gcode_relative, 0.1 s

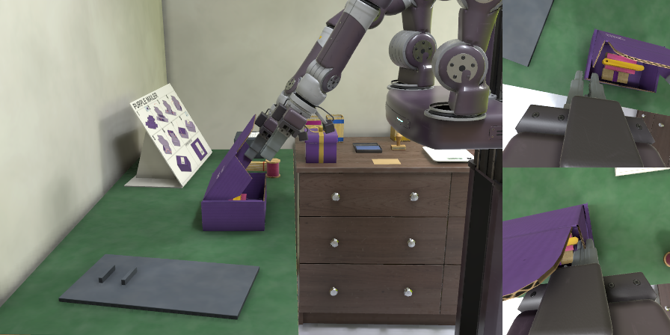R 520 -107 140, 61 -2 -79, -4 -100 0, 2. L 475 129 206, 58 0 -82, 0 -100 0, 14. Base. Camera 495 1422 561, 2 -96 -29, -100 -1 -2

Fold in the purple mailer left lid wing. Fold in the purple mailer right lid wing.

T1 G91 G1 X0.5 Y-0.1 Z-0.3 A0.0 B0.0 C0.0 S0.0
T2 G91 G1 X0.4 Y-0.1 Z-0.2
